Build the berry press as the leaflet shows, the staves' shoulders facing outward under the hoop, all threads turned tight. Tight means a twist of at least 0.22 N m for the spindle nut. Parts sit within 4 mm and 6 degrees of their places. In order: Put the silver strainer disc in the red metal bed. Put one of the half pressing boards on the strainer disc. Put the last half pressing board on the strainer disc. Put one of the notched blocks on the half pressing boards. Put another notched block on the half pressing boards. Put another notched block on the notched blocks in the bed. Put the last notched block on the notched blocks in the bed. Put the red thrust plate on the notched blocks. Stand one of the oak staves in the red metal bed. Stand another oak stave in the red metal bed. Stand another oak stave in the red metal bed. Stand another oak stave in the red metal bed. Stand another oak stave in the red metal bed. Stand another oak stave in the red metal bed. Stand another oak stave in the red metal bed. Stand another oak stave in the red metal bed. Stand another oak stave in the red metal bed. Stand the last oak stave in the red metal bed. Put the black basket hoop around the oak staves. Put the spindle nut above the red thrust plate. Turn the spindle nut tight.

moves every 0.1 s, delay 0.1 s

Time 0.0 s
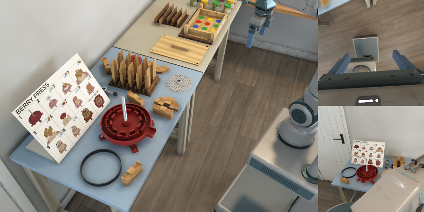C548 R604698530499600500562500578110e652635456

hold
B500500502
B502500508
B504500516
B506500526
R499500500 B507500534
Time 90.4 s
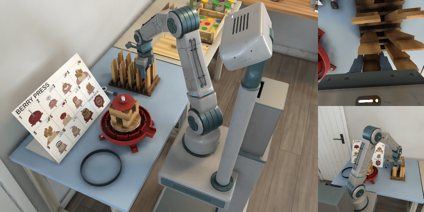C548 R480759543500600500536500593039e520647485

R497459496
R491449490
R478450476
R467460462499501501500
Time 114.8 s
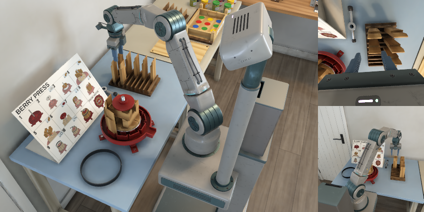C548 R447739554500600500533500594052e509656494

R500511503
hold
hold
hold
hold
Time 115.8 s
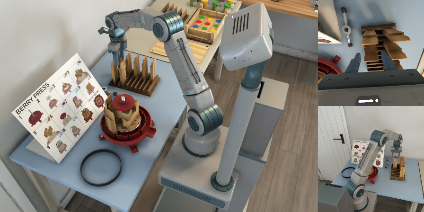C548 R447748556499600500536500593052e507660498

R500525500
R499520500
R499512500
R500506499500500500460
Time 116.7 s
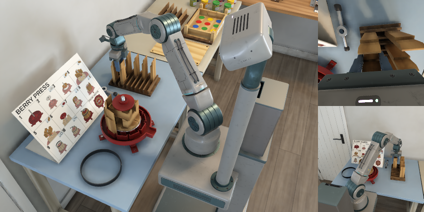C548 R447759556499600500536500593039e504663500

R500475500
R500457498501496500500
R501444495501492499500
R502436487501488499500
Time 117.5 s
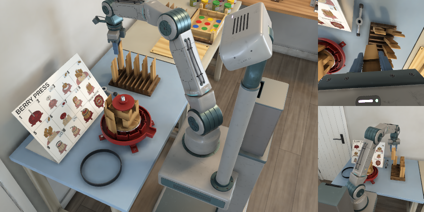C548 R448722545499600503510497599039e513651488

R506465442500479500500
R506473437500478500500
R507478436501477500500
R506482434501477500500
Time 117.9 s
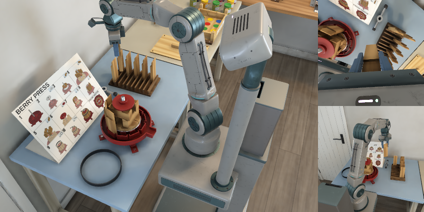C548 R451708521498600504480496598039e522641472

R506483434501477500500
R506484434501477500500
R507484434501476500500
R507484433500476500500
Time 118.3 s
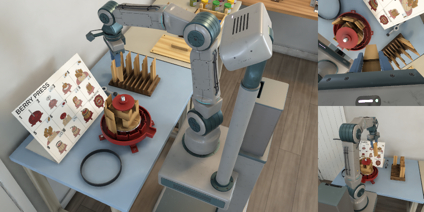C548 R454702494496600505449494586039e533636454

R506485434500477501500
R506489433500477501500
R507494432500477501500
R506503435501478501500
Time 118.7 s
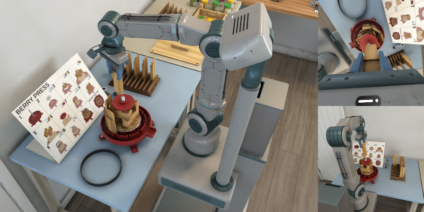C548 R457697467494600505424492564039e544635441

R506514441501479501500e517503482
R504533456500480500500e509502489
R502548474500481500500
R500560491499482501500
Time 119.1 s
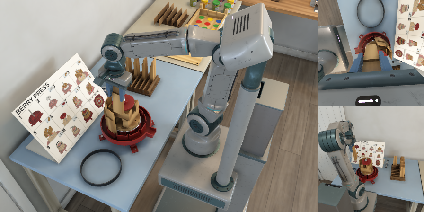C548 R459705445492600504409491539039e551636434

R501563503500483501500
R502556514500485501500
R502545520500487501500
R502532517500492501500
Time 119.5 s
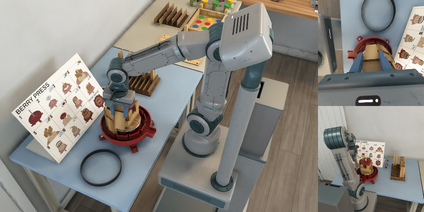C548 R460729447490599502402490517039e546636438

R502522510500495501500
R501511504
hold
hold
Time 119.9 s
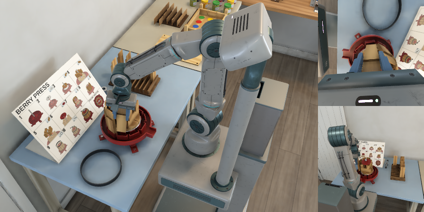C548 R460737451489599501401489511039e542636442

hold
hold
R500506500
R500511499
R499513499
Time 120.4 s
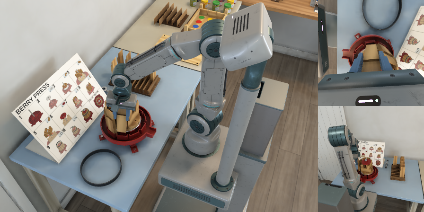C548 R460739451489599501401489511039e542636442

R500511499
R501507500
R501503500
R502501500
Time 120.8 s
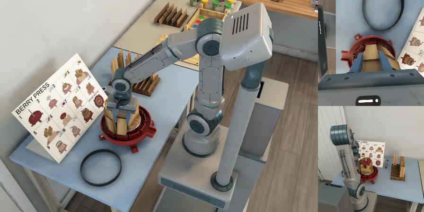C548 R460743451489599501401489511039e539636444

R502502500500500499500
R499503500500500496500
R495506501499500493500
R493510501499500492500
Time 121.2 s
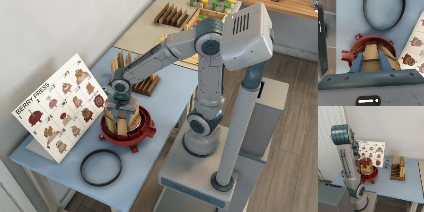C548 R460743451492600501401492511039e538636445

R494513501499500493500
R497512500
R499511500
R500506500
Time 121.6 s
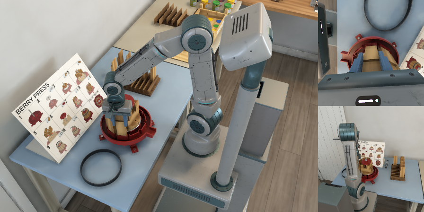C548 R458748451500600500401500511039e529637451

hold
hold
R500500500
R500500500500500500510
R500500500500500500505
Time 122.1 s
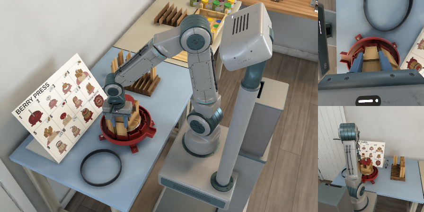C548 R458749451499600500401499511039e528637452

R500499499
R499491495
R499479490500501500500
R499463488500506500500
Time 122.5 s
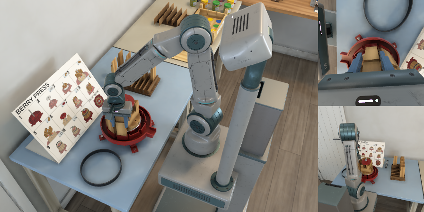C548 R458748450499600500401499511044e528637451

R499453491500512500500
R501453501500515500500
R505461515500516500503
R510474535500519499500
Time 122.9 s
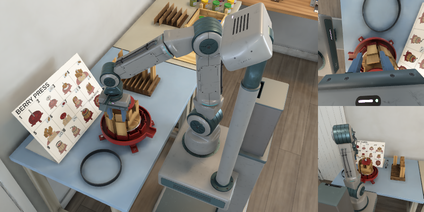C548 R458731447499600500403499524044e537636445

R514484551500522500500
R516494560500524500500
R517500563500526500500
R518504563500527499500
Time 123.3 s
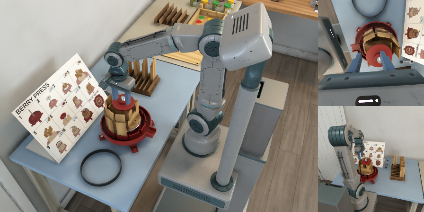C548 R462724465499600500414499552047e542635443

R518505564500528500500
R518506563500528500503
R517506563501528500500
R517507563501528500500
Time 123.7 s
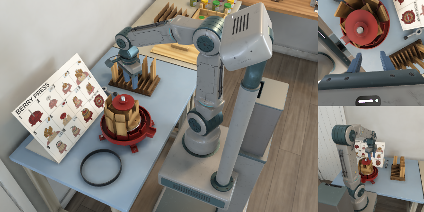C548 R469725491499600500441500580050e539636448

R517507562501528500500
R517507562500528500500
R517507563500527500500
R517508563501526500503e489508538
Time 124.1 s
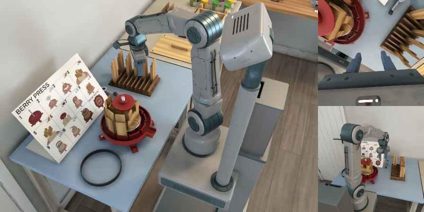C548 R476728517499600500476500597050e534637459

R518509563501526500500
R518512562501525500500
R516515560500523500500
R513520551500519500500
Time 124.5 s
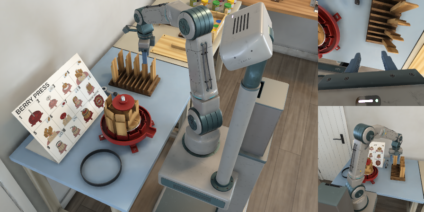C548 R483732543499600500513500599053e529641475

R511523540501515500500
R506522523501509500500
R502518509501505500500
R501511502
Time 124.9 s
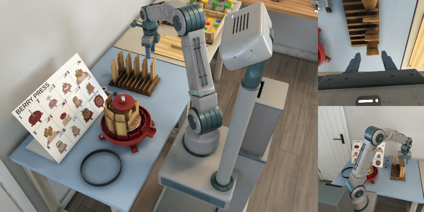C548 R487740560499600500535500594053e525647488

hold
hold
hold
hold
hold
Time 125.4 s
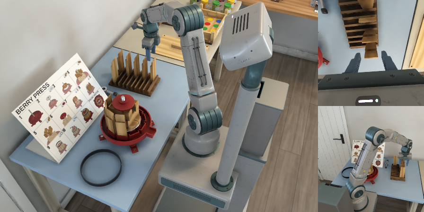C548 R488743560499600501536499593053e525648489

R499509500
R499519500
R499528500
R500529500
R500526500
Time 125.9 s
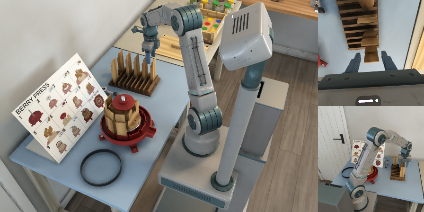C548 R487750560499600501536499593053e523649491

R500520500
R500512500
R500506499500500500460
R500501500500500500460
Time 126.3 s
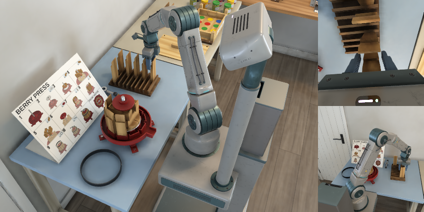C548 R487758560499600501536499593053e522652495

R500500500500500500460
hold
R500500500500500500460
R500500500500500500490
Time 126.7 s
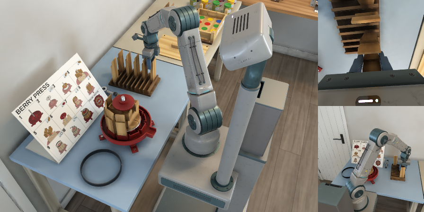C548 R487759560499600501536499593039e522652495

R500498500500500500490
R500489499500500500490
R500476499
R501464495500495500500
R503458487500489500500
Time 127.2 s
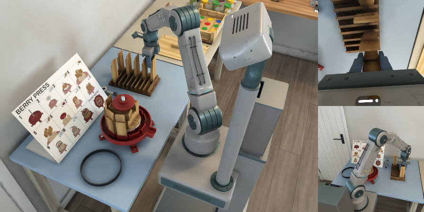C548 R487754560499600501536499593039e523650493

R506461470501481500500
R510469453501474499500
R512479442501468499500
R513486440501465500500
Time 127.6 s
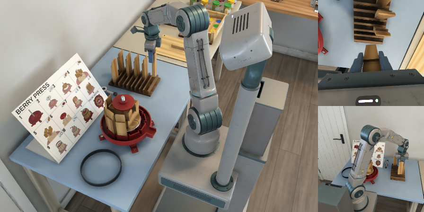C548 R490739549499600502512498599039e529642479

R512491439501463500500
R510493438501462500500
R506494438501462500500
R502494438501461500500
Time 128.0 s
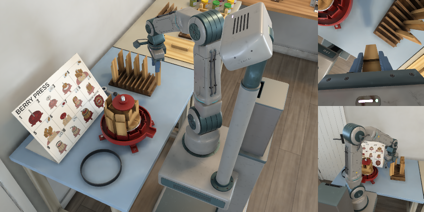C548 R495735524498600504462495592039e538636457

R498493438500461501500
R494493439500460501500
R489493439500461501500
R485494440500461501500
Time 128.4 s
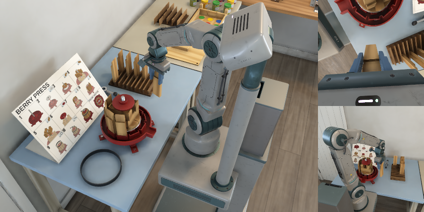C548 R495732499495600504419493559039e548636436

R481494440500461502500e523507476
R477493441500462502500e521506485
R474494441499464502500e517504495
R473495443499466501500e511502504
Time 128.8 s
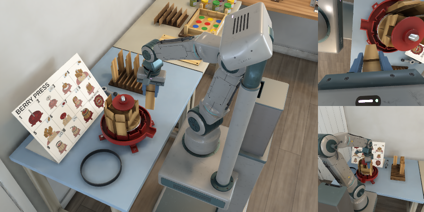C548 R488730475492600502401492508039e558638426

R474497451499471501500e503499508
R476500461499476501500
R479509481499481501500
R483516499499485501500
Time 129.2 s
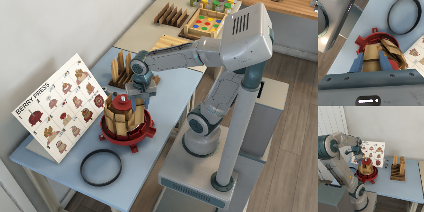C548 R478729455491600498406491467039e560638428

R489520507499489501500
R495518505499493501500
R498511502
R499504501500499500500
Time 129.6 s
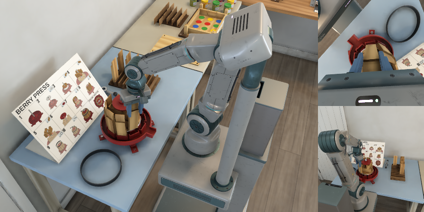C548 R474736455490599495413489452039e553636435

hold
hold
R500505500
R500511500499500501500
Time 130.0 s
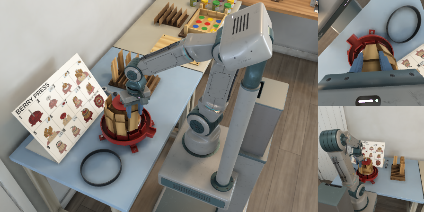C548 R473737455491599495414489451039e552636436

R501513499
R501510500
R501507500
R500504501
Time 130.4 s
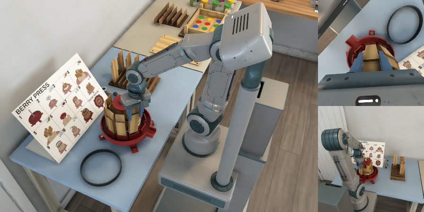C548 R474742455490599494414488451039e550636437

R501502501
R502501501
R499503499502500497500
R495505498503500494500
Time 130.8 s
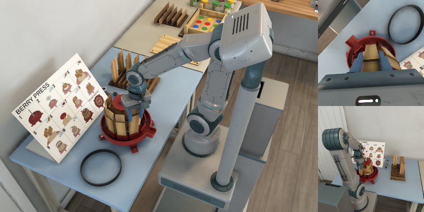C548 R474743455490599494414488451039e550636438

R494509497504500493500
R495512497503500495500
R497513498502500497500
R498511499
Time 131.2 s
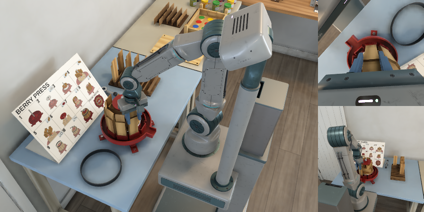C548 R472746454498600499413497451039e543635442

R500507500
hold
hold
hold
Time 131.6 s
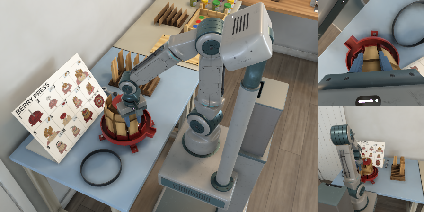C548 R472750454499600500413499451039e540635444

R500500500500500500510
R500500500500500500505
hold
hold
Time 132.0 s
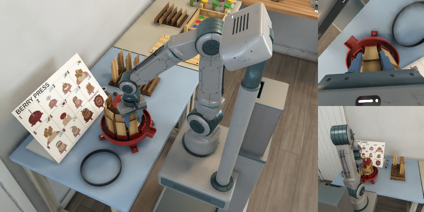C548 R472750454499600499413499451044e540635444

R500498499
R503489495
R506478491500503500500
R506464489500518500500
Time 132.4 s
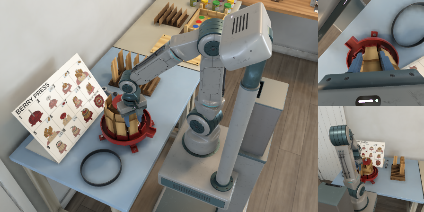C548 R472747453499600499413499451044e541635443

R504456493500535500500
R503456502500546500500e523504474
R502462514500550500503e512504478
R501474528500552499500e500502487
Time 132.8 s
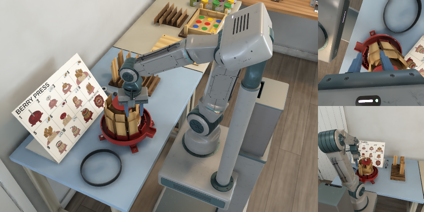C548 R474730452498600500400498498044e553636433

R501486538499553499500e491500497
R501496543499553499500
R501500544500553500500
R501502543501554500500
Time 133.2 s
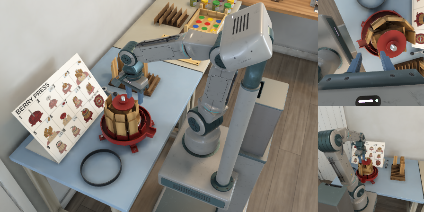C548 R474725467499600500425499566047e550637431

R502503541501554500500
R501505540500554500500
R502506540500554500500
R501506539500555500500
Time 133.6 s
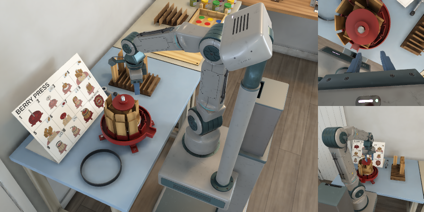C548 R475726483499600500492500600047e544636437

R501505539500555500503
R501506538500555500500
R502506539500554500500
R501506538500554500500
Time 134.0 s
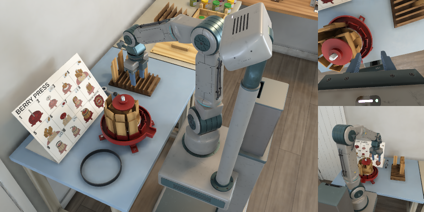C548 R475729499500600500564500577050e539636448

R501506538500555500500
R501506539500555500500
R501506539501554500500
R501506540501554500500e494506531
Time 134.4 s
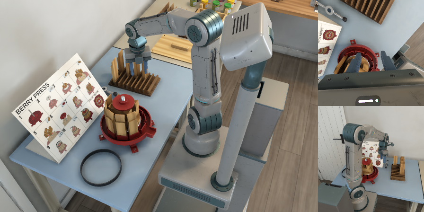C548 R475731515500600500599500511050e535637460

R501507540500554500503
R501507541500555500500
R501507541500554500500
R501507542501554500500
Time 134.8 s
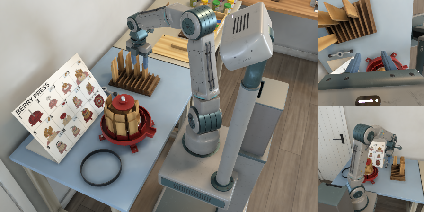C548 R475734532500600500579500439053e532640472

R502508544501554500500
R501509545501553500500
R501510546501551500500e488516530
R501510543501547500500
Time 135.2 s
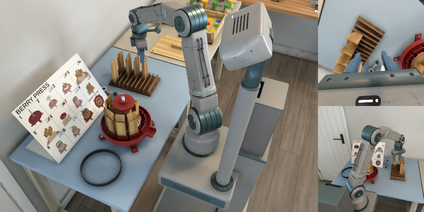C548 R476737550500600500516500401053e526645484

R502511539500540501500
R500512526500527501500
R501513515501516500500
R500508505501507500500
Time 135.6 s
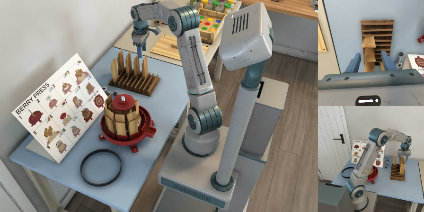C548 R476742564499600500468500405053e521651494

R500503501
hold
hold
R500509500
R500519500
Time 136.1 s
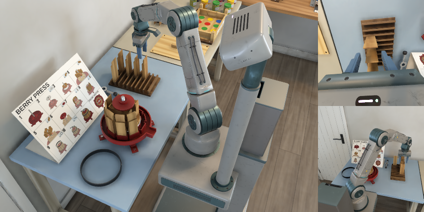C548 R476743564499600501464500407053e520652495

R500528500
R500529500
R500526500
R500520500
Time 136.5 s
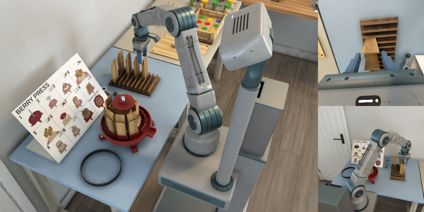C548 R476753564499600501464500407053e519655498

R500512500
R500505500500501500460
R500502500500501500460
R500501500500500500460
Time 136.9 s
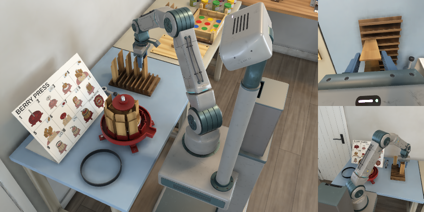C548 R476759565499600501464500407042e517657500

R500501500500500500490
R500499500500500500490
R500489500500500500490
R500477499500498500500e508493493
